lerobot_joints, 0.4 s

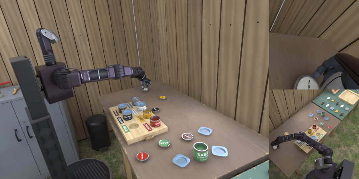R joints 87 19 -109 51 89 -37 19, 689 -92 839, 0 0 -100, 95 32 0, 38, tips 13 5 104, 13 74 106, 4 36 62, -9 34 55, -18 33 50. Torso joints 605. Base. Camera -158 -1182 1374, 52 77 -36, 79 -59 -12
{"j1.pos": 86.9, "j2.pos": 19.0, "j3.pos": -108.8, "j4.pos": 50.6, "j5.pos": 88.8, "j6.pos": -37.2, "j7.pos": 18.8, "grip.pos": 47, "thumb_x.pos": 12.5, "thumb_y.pos": 4.6, "thumb_z.pos": 104.5, "index_x.pos": 12.7, "index_y.pos": 74.0, "index_z.pos": 105.5, "middle_x.pos": 4.5, "middle_y.pos": 36.5, "middle_z.pos": 62.3, "ring_x.pos": -8.8, "ring_y.pos": 33.5, "ring_z.pos": 55.4, "little_x.pos": -18.0, "little_y.pos": 32.9, "little_z.pos": 49.6, "t1.pos": 604.5, "forward.pos": 0.0, "left.pos": 0.0, "turn_left.pos": 0.0}

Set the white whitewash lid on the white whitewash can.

{"j1.pos": 86.5, "j2.pos": 18.9, "j3.pos": -108.8, "j4.pos": 50.3, "j5.pos": 88.6, "j6.pos": -36.9, "j7.pos": 18.7, "grip.pos": 44, "thumb_x.pos": 12.5, "thumb_y.pos": 7.8, "thumb_z.pos": 104.5, "index_x.pos": 12.7, "index_y.pos": 71.0, "index_z.pos": 105.5, "middle_x.pos": 5.4, "middle_y.pos": 36.5, "middle_z.pos": 60.8, "ring_x.pos": -8.1, "ring_y.pos": 33.6, "ring_z.pos": 54.0, "little_x.pos": -17.9, "little_y.pos": 32.8, "little_z.pos": 48.5, "t1.pos": 604.5, "forward.pos": 0.0, "left.pos": 0.0, "turn_left.pos": 0.0}
